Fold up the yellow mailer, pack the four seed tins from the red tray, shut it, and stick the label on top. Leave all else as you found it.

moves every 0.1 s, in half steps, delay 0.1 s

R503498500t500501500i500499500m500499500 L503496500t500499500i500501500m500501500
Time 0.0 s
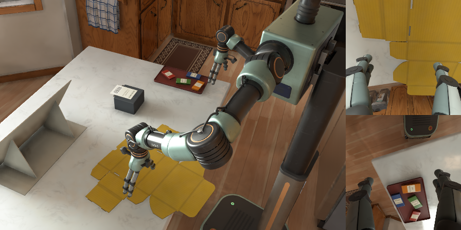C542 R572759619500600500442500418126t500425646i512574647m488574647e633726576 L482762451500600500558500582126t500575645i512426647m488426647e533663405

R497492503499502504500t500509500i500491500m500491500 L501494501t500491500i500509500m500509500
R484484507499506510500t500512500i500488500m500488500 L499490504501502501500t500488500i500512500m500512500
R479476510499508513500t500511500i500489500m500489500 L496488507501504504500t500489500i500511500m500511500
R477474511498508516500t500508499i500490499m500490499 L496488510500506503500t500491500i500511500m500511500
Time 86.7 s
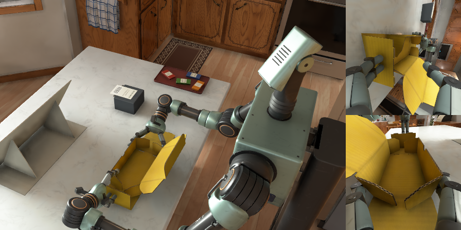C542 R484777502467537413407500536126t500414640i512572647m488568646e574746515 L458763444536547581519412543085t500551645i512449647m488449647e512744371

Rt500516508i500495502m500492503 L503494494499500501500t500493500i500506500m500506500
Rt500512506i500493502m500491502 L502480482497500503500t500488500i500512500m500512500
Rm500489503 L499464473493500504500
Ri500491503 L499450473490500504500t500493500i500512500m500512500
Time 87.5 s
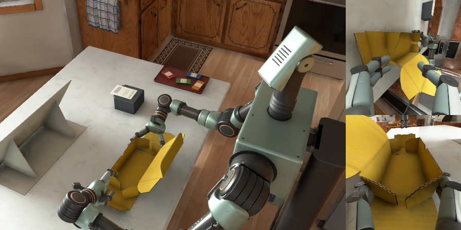C542 R484777502467537413407501536126t500418642i512571647m488569646e573746515 L457754439534556576533417546056t500539645i512466647m488465647e509742366

L504510501514538554500t500495500
Rt500508504 L504508501515536555500t500499500i500501500m500502500
L504510501515536555500t500495499i500505499m500507499
L504508501517538554500t500498500i500501500m500505500
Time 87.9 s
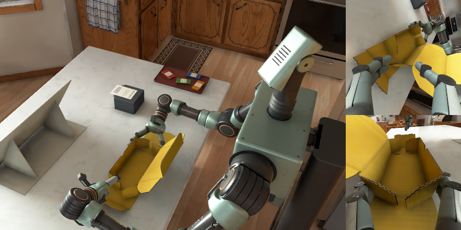C542 R484777502467537413407501536126t500418642i512572647m488569646e573746515 L457756439531560574573435523053t500534645i512468647m488459647e511743367

Rm500492502 L504508501515538555500m500505500
L504508501514538554500m500505500
Ri500495502 L504510501514538554500t500497500i500502500m500503500
L504510501517538554500t500500501i500499500m500503500
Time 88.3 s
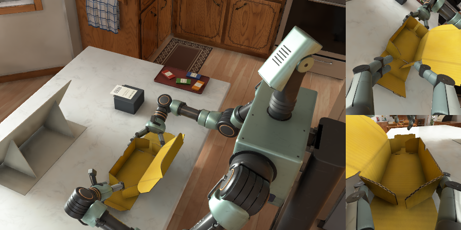C542 R484777502467537413407501536126t500418642i512572647m488569646e573746515 L458758439526564573595468494047t500532645i512470647m488466647e513744367

L506518503514532545500t500501500
L506540506507516527500
L507560510t500501500
L507566513
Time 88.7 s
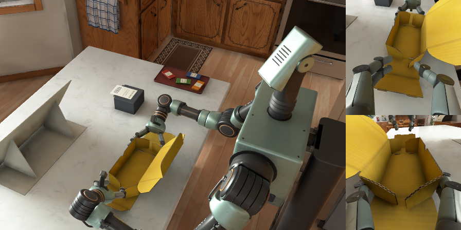C542 R484777502467537413407501536126t500418642i512572647m488569646e573746515 L458763440522564573596500471046t500532646i512469647m488468647e516746367

L508556514
L511542517500500500500
L513524521
L514512528
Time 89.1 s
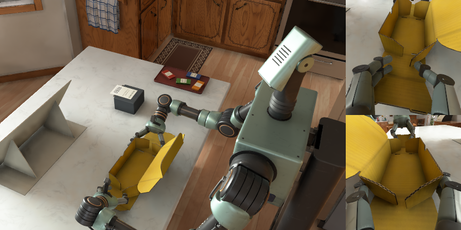C542 R484777502467537413407501536126t500418642i512572647m488569646e573746515 L460776443522564573596500471046t500532646i512469647m488469647e520749371

L514504531
L515498530
L515498527
L513498521
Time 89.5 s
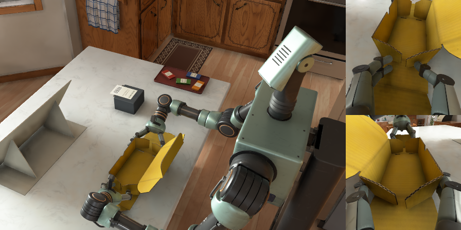C542 R484777502467537413407501536126t500418642i512572647m488569646e573746515 L462777450522564573596500471046t500532646i512469647m488469647e523750376

Rm500491503 L510498518
L508498514t500501500i500501500
hold
Rt500510504i500493502m500489502 Lt500502500
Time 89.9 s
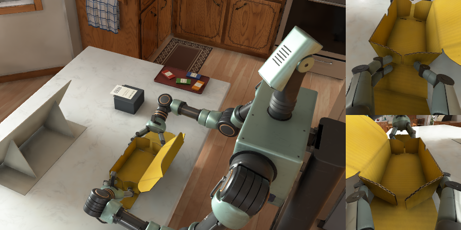C542 R485777503467537413407501536126t500417642i512572647m488569646e574746516 L464777452522565573596500471045t500531645i512469646m488469647e524751379

Ri500492503m500489503
Ri500492503m500488503 L506496509
Ri500494503m500490503 L507496513501502499500t500502501
Rt500510505i500492503m500489503 L510496518501504499500t500503501i500500501
Ri500491503m500488503 L508498520
Rt500511505i500489503 L508496517501504501500
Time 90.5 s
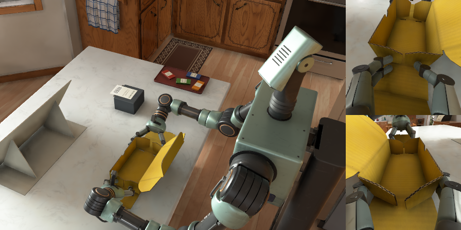C542 R485777503466537414407500536126t500418642i512572647m488568646e574746516 L464778454523565573595500470045t500531645i512470646m488469647e524751380

Ri500491503 Li500498501
Ri500493502 L506498509i500498501
hold
hold
Rt500511505i500494502m500490502 L501498501i500497501
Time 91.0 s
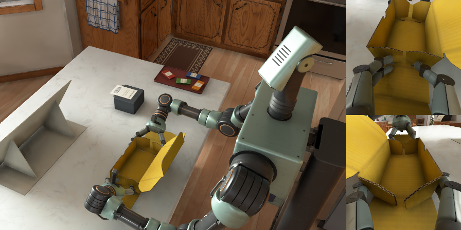C542 R485777503467537414407500536126t500417641i512570647m488568646e574746516 L465777455524565572595500469045t500532645i512470646m488469647e524751381

L500498497501498499500
Ri500495502 L500496497
Rt500510505m500491502
Ri500495502 Li500497501
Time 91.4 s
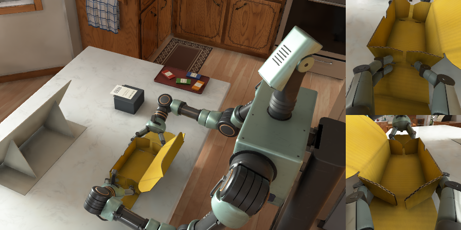C542 R485777503467537413407500536126t500418642i512570647m488568646e574746515 L464777454524565573595500469046t500532646i512470647m488469647e523751381

Ri500495502
Rm500491502 L503498500
Rt500510504i500495502 L500498494i500496500
Rm500492502 L497496491
L497498491t500501500
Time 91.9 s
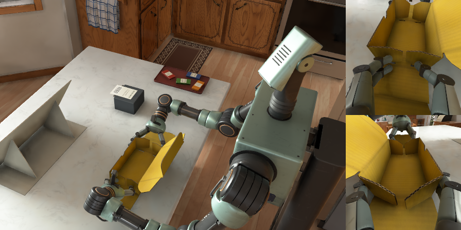C542 R485777503467537413407500536126t500418642i512572647m488569646e574746515 L464777454524564573595500469048t500533646i512468647m488469647e523751380

Lt500499500i500501500
Rt500508504i500496502 Li500503500
Ri500497501m500493502
Ri500494502m500491502 L500496497t500504500i500497500m500495500
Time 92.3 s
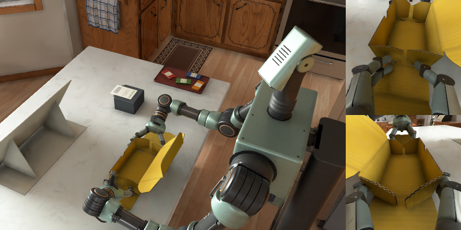C542 R484777502467537413407500536126t500418642i512572647m488569646e574746515 L464777453524564573595500469047t500533646i512468647m488469647e523751379

Rt500515506i500487504m500485503 L496486484t500513500i500487500m500487500
Rt500523509i500480505m500478504 L490474473t500521500i500479500m500479500
Rt500528509i500478505m500475504 L487460467t500523500i500475500m500475500
Rm500475504 L486448463500500497500t500519500i500481499
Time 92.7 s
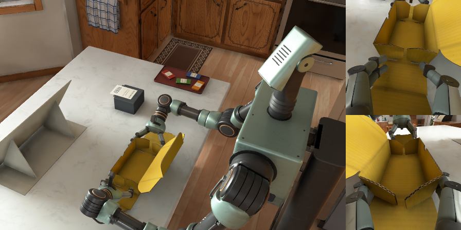C542 R484777502467537413407500536126t500419642i512569647m488568646e573746515 L462774449523564573595500470076t500547646i512454648m488454647e521750377

Ri500481505 L482436448496498484500t500511499
Rm500474504 L478432432493496467500
L472446435490488453500
L471464445488478445500
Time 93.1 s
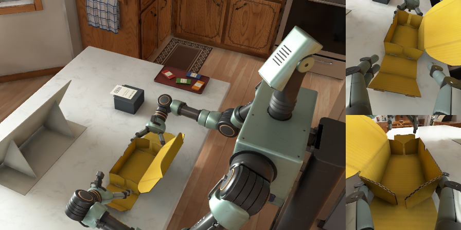C542 R485777502467537413407500536126t500419643i512569647m488568646e574746515 L458761438531563571595484472104t500561645i512440647m488440647e513745369

L473480459486472443500
L478488469488470445500
Rt500525509i500480505 L480494477488468445500
L482498481486468446500
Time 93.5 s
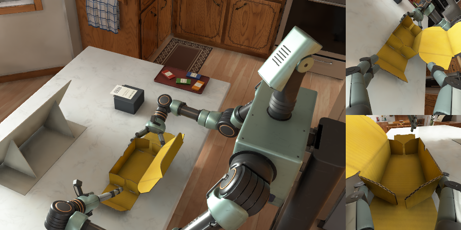C542 R484777502467537413407500536126t500419642i512569647m488568646e574746515 L452757429541554573583444495105t500562645i512440647m488440647e504738365

L485504487486468446500
L487508493488468448500
R504492499 L494518500486468446500
R503484497 L504526510488468448500
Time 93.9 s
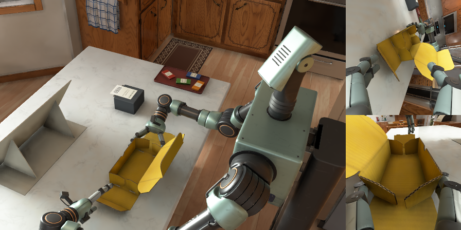C542 R484777502467537413407501536126t500418642i512569648m488567646e574746515 L448759427543545578553417518105t500562645i512440647m488440647e501735365

R503474497 L521542530488468450500
R504466499 L536552545489470457500
R503468500 L535540550493480476500
R503476500 L525520540497492491500
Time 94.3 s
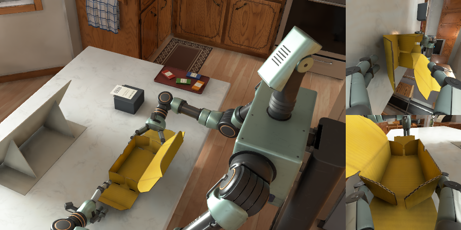C542 R485772502467538414407500536126t500418642i512568648m488567646e575747515 L453768434539537584517407533105t500562645i512440647m488440647e506740367

R503486500 L513508524
R503494500t500525508
hold
hold
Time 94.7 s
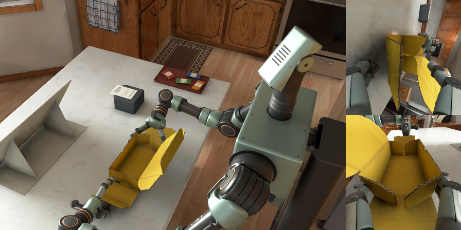C542 R485770502467537413407500536126t500418642i512568648m488567646e575747515 L455770439539538584515407534105t500562645i512440647m488440647e509742369

hold
hold
hold
L506496500
hold
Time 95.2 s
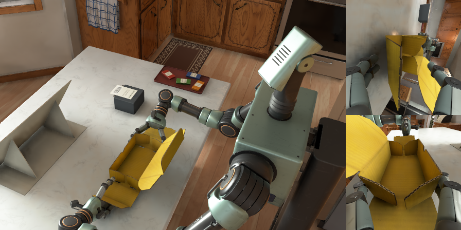C542 R485770502467537413407500536126t500418642i512568648m488567646e575747515 L455770439539538584515407534105t500562645i512440647m488440647e509742369

L503498500
hold
hold
R501492501 L511498511
R501488501 L520498523
